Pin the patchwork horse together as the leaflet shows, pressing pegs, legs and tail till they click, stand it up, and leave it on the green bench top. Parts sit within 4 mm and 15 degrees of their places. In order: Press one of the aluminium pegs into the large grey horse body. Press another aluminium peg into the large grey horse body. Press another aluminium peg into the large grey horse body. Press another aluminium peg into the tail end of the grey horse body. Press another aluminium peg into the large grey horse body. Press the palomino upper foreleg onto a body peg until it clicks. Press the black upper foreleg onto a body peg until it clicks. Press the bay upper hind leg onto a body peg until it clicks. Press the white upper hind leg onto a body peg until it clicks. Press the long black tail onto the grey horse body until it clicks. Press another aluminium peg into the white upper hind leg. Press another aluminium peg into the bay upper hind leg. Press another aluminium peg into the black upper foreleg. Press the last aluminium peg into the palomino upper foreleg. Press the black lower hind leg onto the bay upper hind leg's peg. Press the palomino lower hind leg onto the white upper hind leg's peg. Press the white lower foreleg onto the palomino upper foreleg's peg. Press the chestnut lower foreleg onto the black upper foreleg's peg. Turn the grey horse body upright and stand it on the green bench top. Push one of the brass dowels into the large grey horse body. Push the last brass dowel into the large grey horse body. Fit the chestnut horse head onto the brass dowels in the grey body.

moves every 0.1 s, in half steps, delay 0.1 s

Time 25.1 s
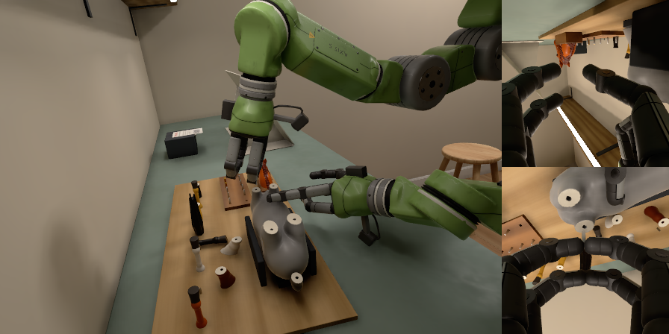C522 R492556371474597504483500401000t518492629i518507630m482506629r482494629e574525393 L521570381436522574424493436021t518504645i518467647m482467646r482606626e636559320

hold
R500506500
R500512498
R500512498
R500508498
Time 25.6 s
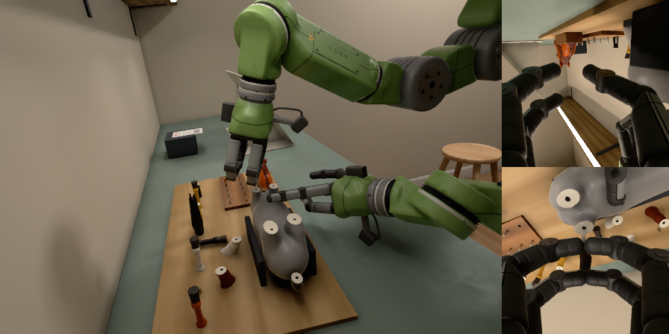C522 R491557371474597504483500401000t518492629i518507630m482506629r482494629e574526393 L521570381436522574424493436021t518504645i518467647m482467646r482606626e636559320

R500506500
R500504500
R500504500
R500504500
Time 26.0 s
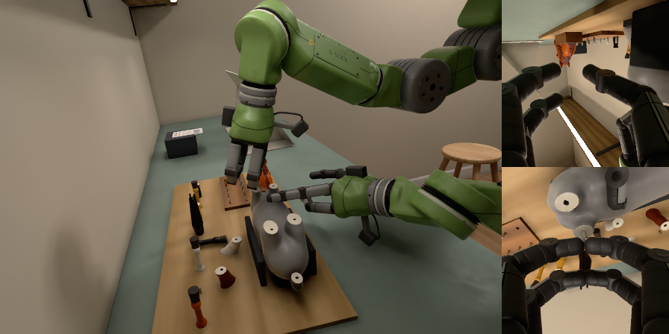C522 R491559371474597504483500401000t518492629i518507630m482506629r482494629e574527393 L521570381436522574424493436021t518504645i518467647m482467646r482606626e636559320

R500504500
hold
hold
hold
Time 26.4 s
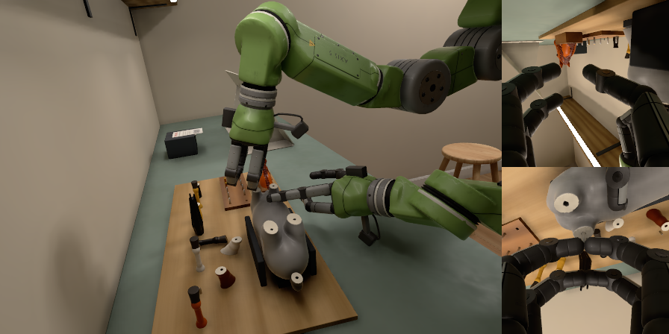C522 R491559371474597504483500401000t518492629i518507630m482506629r482494629e574527393 L521570381436522574424493436021t518504645i518467647m482467646r482606626e636559320

Rt500513492i500479485m500480486r500520486
R502504498t500519486i500472475m500473476r500527476
R502506498
R502508498t500520485i500470474m500472475r500528475
R502510500m500473476
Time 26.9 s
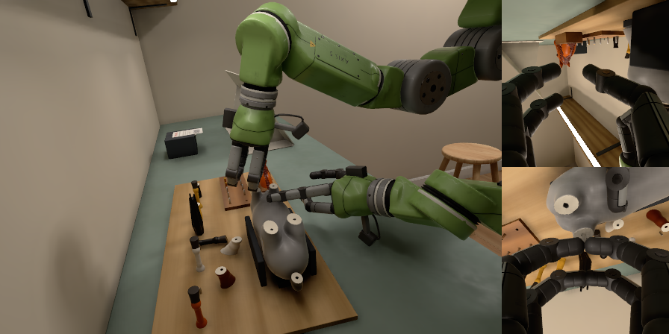C522 R492559371474597504483500401000t518492630i518507630m482505629r482495629e575527393 L521570381436522574424493436021t518504645i518467647m482467646r482606626e636559320

R502512500
R502514500
R502516500
R502520500
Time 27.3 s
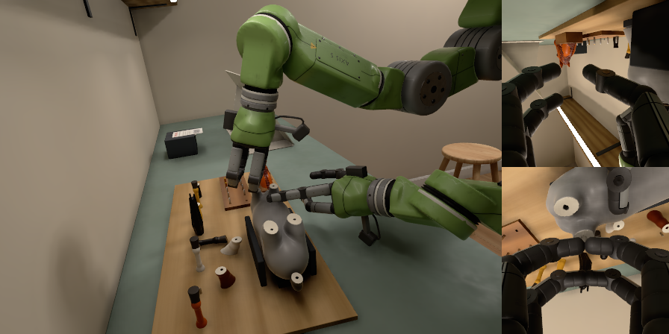C522 R492560371474596504483500401000t518493630i518507630m482505629r482495629e575528394 L521570381436522574424493436021t518504645i518467647m482467646r482606626e636559320

R502522500
R502518500
R504520500
hold
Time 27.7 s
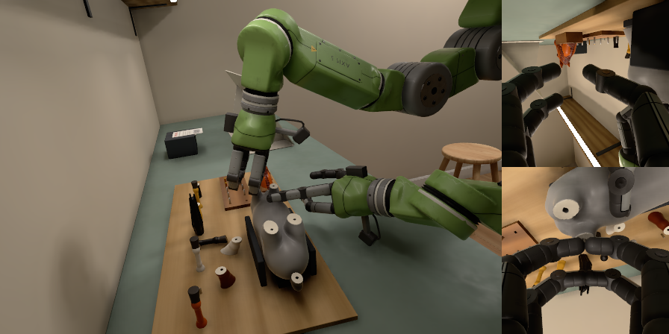C522 R492561371474596504483499401000t518493630i518507630m482505629r482495629e575529394 L521570381436522574424493436021t518504645i518467647m482467646r482606626e636559320

hold
R502514498t500510493i500482488m500484489r500516489
R500508498t500500501i500499500m500499500r500501500
R500504498t500499500i500501500m500501500r500499500
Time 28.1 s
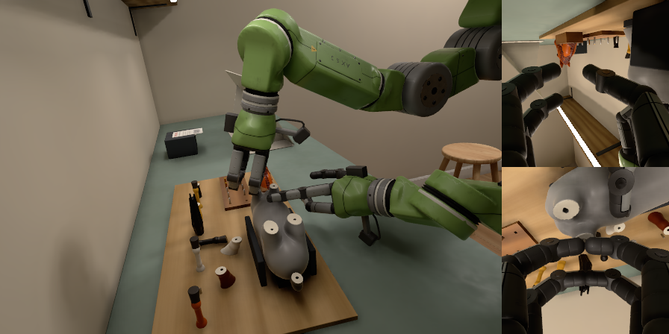C522 R492561371474597504483499401000t518492630i518507630m482505629r482495629e575529394 L521570381436522574424493436021t518504645i518467647m482467646r482606626e636559320

R500500500t500498500r500499500
R500496498t500498499i500502500m500501499r500499499
R500492498t500497500i500502500m500502500r500498500
R500480500t500493500i500507500m500507500r500493500
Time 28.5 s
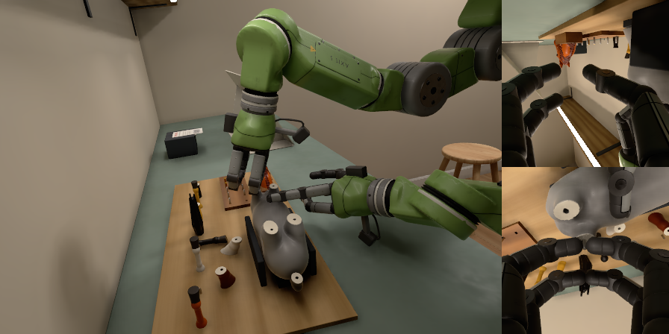C522 R492561371475597504483500401003t518490630i518509630m482507629r482493630e575528394 L521570381436522574424493436021t518504645i518467647m482467646r482606626e636559320

R500468502t500494501m500507501r500493501
R495460508500502500500t500497501m500506501r500494501e494472502 Le502502498
R489464517502504502500m500504501
R477492540502506504500r500498500
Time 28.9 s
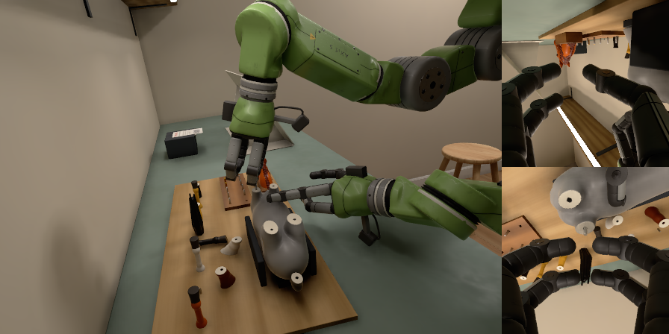C522 R492555372474597504483500401015t518484630i518515630m482513630r482486630e574525394 L521570381436522574424493436021t518504645i518467647m482467646r482606626e636559320

R465524561502510506500r500499500
R460542573502512506500
R458546577502510506500
R458546575501510508500
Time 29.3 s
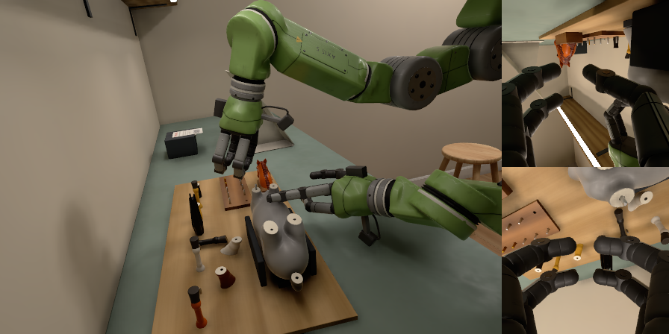C522 R485558384471596507477500403015t518485631i518516630m482515630r482485630e572526398 L521570381436522574424493436021t518504645i518467647m482467646r482606626e636559320

R460546573503512508500
R465552565504510506500
R470558554502508506500
R481558533
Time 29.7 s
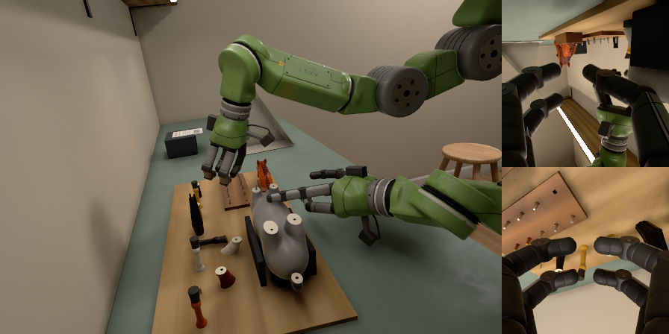C522 R476568400468594511469500405015t518485631i518516630m482515630r482485630e569530403 L521570381436522573424493436021t518504645i518467647m482467646r482606626e636559320

R493556513502502504500
R498546502502502502500
R500534496
R500518496
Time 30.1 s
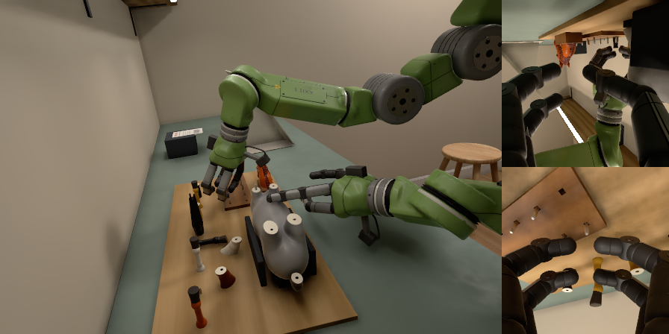C522 R473581404466593512466500406015t518485631i518516630m482515630r482485630e570535405 L521570381436522573424493436021t518504645i518467647m482467646r482606626e636559320

R502512498
hold
hold
hold
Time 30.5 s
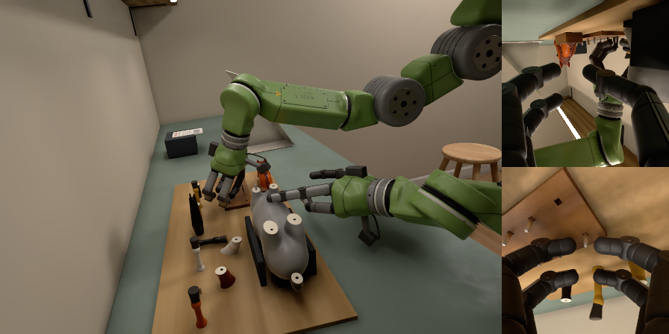C522 R474583404466593512466500406015t518485631i518516630m482515630r482485630e570535405 L521570381436522573424493436021t518504645i518467647m482467646r482606626e636559320

Rt500505500i500495500m500495500r500505500
R498500498
Rt500505500m500495500r500505500
R500500498t500504500i500495500m500495500r500505500
Rt500503500i500495500m500495500r500505500
